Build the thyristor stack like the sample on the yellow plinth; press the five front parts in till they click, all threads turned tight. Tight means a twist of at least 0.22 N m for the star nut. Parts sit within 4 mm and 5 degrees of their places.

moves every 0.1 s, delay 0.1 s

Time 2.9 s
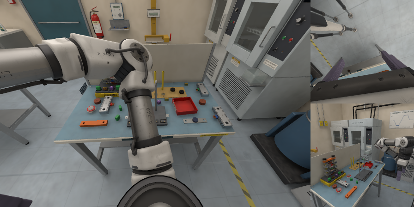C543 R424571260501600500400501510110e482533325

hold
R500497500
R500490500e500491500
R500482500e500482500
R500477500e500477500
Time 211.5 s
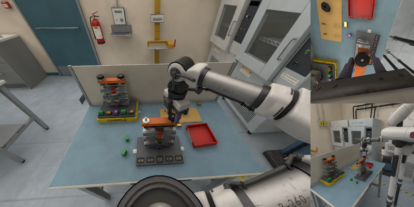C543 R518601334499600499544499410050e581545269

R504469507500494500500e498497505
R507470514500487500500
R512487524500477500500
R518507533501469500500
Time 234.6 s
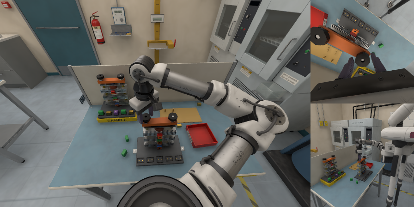C544 R489600333499600499436499423051e571564303

hold
hold
R500500500500502500483
R500500500500508500500e501493497
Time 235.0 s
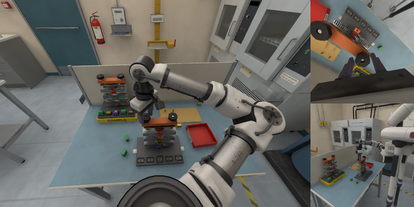C543 R489600333499600499441498419051e571565303

R500500500500526500500
R500500499499545500500
R500500499499554500500
R500500500499556500500
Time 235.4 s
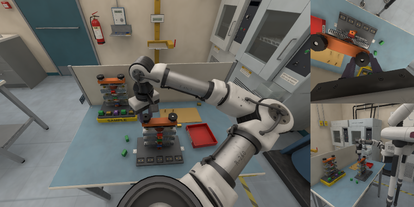C543 R488600333499600499416499446039e571560301

R500501500499556500500e498471487
R501501500499556499494
R501501500499556499500e498482491
R501501500499556499500e499492496
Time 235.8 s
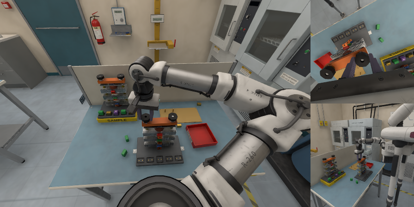C543 R488600333499600499403499524039e571549296

R501501500499556499500e500500501
R501501500499556499500e500500501
R501501500499555499500e500501501
R501501500499553499500e500501501
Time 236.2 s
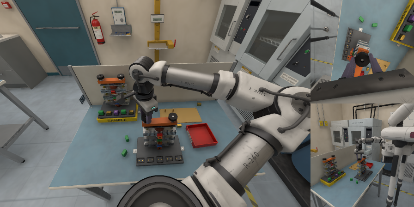C543 R488600333499600499452500588038e571547295

R501501500499541500500e500505503
R501501500499527500500
R501501500499520500500
R501501500499519500500e498495498
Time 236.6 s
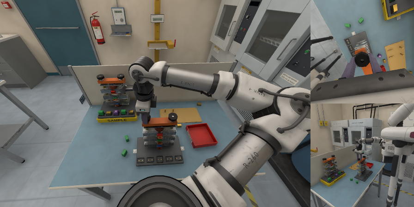C543 R488600333499600499511501599038e571547295

R501501500499518500500e500504502
R501501500499520500500e500509505
R501501500499533500500e500502501
R501501500498548500500e500500500
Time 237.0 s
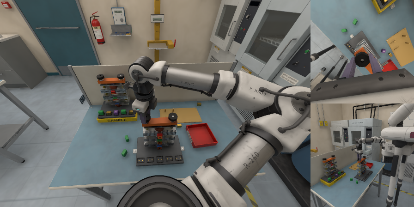C543 R488600333499600500538501592038e571547295

R501501500498555500500e500503502
R501501500499556500500e500501500
R501501500499556500500e501503501
R501501500499553500500e500499499
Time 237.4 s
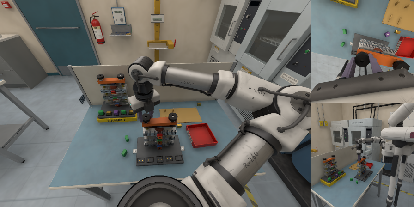C543 R488600333500600499591501541038e570547295

R501501500499540500500e501502500
R501500500500527500500e501507503
R501500500500520500500
R501500500500519500500
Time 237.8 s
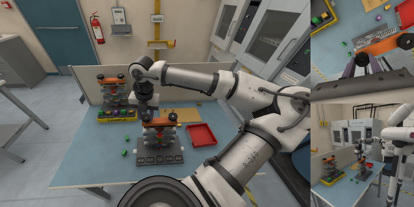C543 R488600333499600499598500482038e571548295

R501501500500519500500e499495497
R501500500499521500500e501505502
R501501500499533500500e500503501
R500500500499547500500e501503501
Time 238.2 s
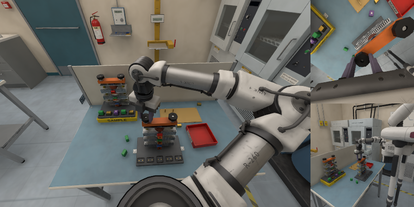C543 R488601333499600499589500454038e571547295

R501501500500554499500e499496498
R501501500499554499500e500499500
R501501500499547499500e499498500
R500501500499536499500
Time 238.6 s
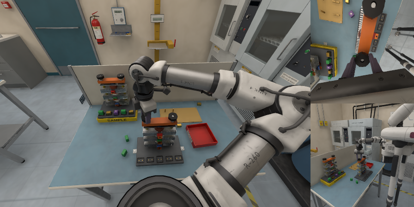C543 R488600333499600499535499406038e571547295

R500501500499521500500
hold
hold
hold
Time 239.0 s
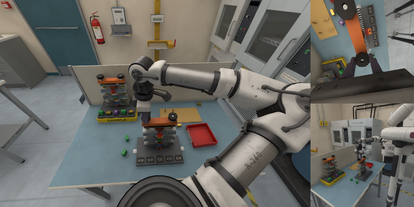C543 R488600333499600499501499400038e570544294

R500500500499498500512
R500500500499492500500
R500500500500474500500
R500500500500455500500
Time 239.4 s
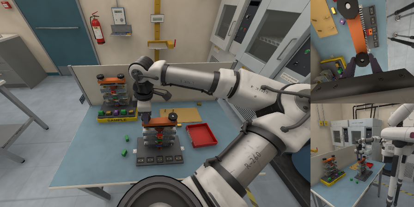C543 R488600333499600499511499401038e570545294

R500500500500446500500e504530514
R500500500500444500500
R500500500500444500500e501517508
R500500500500444500500e500508504
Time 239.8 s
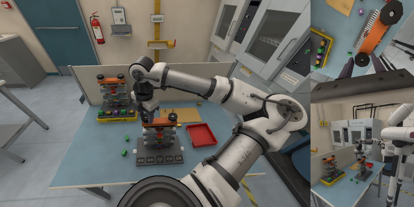C544 R488601333499600499578500437050e571556299

R500500500500444500500e500501501
R500500500501444501500e500502500
R500500500501444501500e500500499
R500500500500444500500e500502501
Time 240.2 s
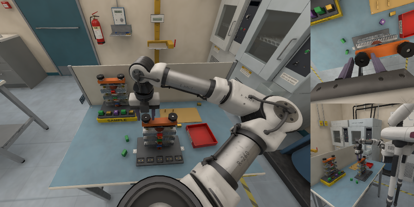C543 R488601333499600499599501515050e571558300

R500500500500445500500e500497499
R500500500501445500500e500502501
R500500500501444500500e501499499
R500500500500444500500e500499500
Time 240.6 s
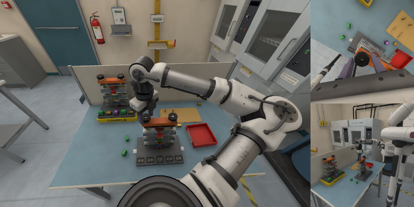C543 R488601333500600499557501582050e571558300

R500500500500444500500e500497499
R500500500500444501500e501502500
R500500500500444501500e501501499
R500500500501444500500e500497498
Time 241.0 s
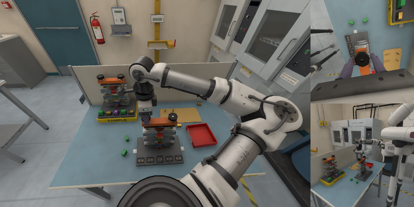C543 R489601333499600498478501598050e571558300

R500500500501444500500e500500500
R500500500500444500500e501500500
R500500500500444500500e500503502
R500500500500445500500e500501501
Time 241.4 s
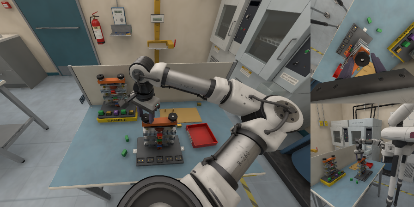C543 R489601333500600499413500550050e571557300

R500500500500444500500e500502501
R500500500501444500500e500496498
R500500500501444501500e499503501
R500500500500446500500
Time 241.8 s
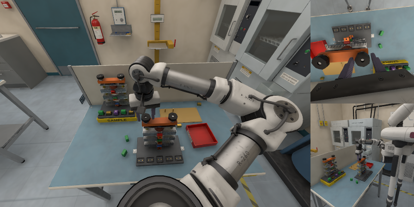C543 R489600333500600499404499471050e571558300

R500500500500453500500
R500500500500464500500
R500500500500480500500
R500500500500493500500
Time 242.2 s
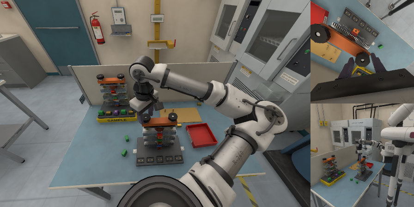C543 R489601333499600498439498421050e571564303

hold
hold
R500500500500502500483
R500500500500508500500
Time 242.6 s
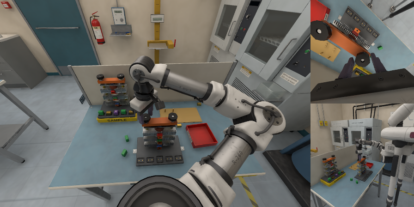C543 R489601333499600498441498419050e571565303

R500500500500526500500e502485493
R500501500500545500500
R500500499500554500500
R500501500499556500500
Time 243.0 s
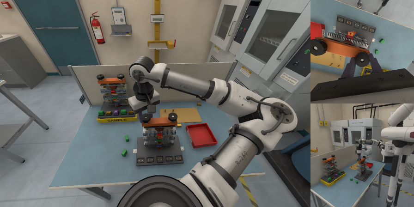C543 R488601333499600499411499454039e571560301

R501501500499556499500
R501501500499556499494
R501501500499556500500e498486493
R501501500499556499500e498489495
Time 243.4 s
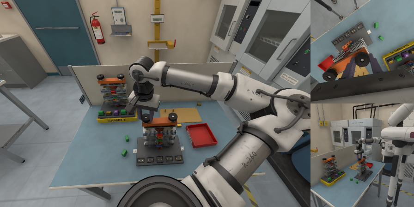C543 R488601333499600499406500534039e571550296

R501501500499556499500e499497499
R501501500499556499500e500498499
R501501500499556499500e500500501
R501501500499556499500e500502502
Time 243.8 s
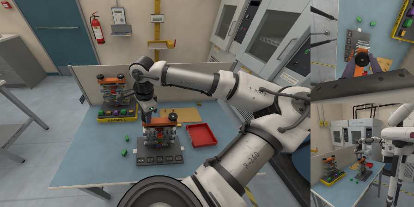C543 R488600333499600499461501592039e571547295

R501501500499556499500e500499500
R501501500499556499500e500501501
R501501500499556500500e499501501
R501501500498553500500e500502502
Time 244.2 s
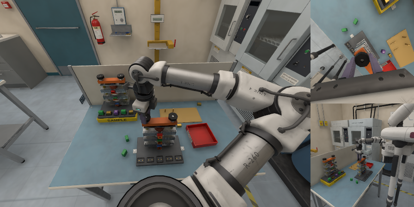C543 R488600333499600500541501591039e571547295

R501501500498541500500e499498500
R501501500499527500500
R501501500499520500500e500503501
R501500500499518500500e502511505
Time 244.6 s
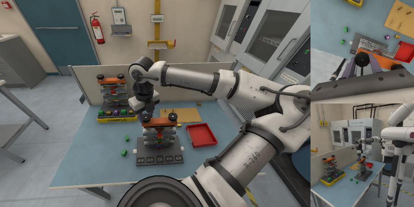C543 R488601333499600499582501557039e570546294

R501501500499518500500
R501501500499521500500e500498499
R501501500499534500500e500502501
R501501500499547500500e500501500
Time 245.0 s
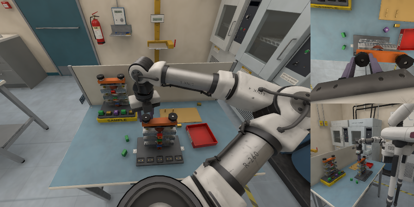C543 R488601333500600499596501529039e571547295

R501501500499554500500e501502500
R501501500499556500500e501504501
R501501500499556500500e500500500
R501501500499556500500e500498499
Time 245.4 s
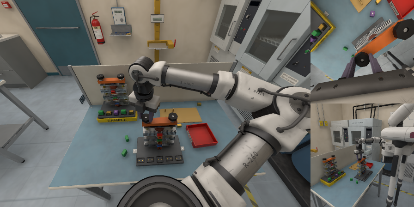C543 R488601333499600499588500452039e571548295

R501501500499556500500e499496498
R501501500499553500500e499496498
R501501500499538500500e500502501
R501501500499521500500e500505503
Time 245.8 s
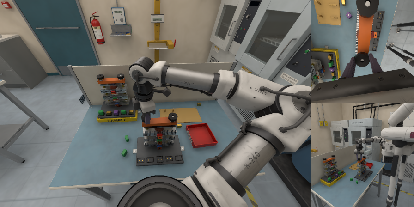C543 R488601333499600499529499404039e570546294

R501501500499513500500
R501501500499511500500
R501501500499511499500
R501501500499510499500
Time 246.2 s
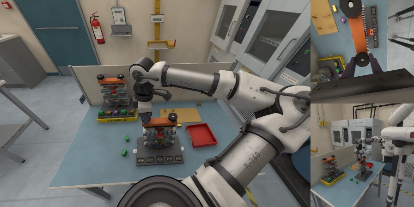C543 R488601333499600499509499400039e571546294

R501501500499506500500
hold
hold
R500500500500500500500
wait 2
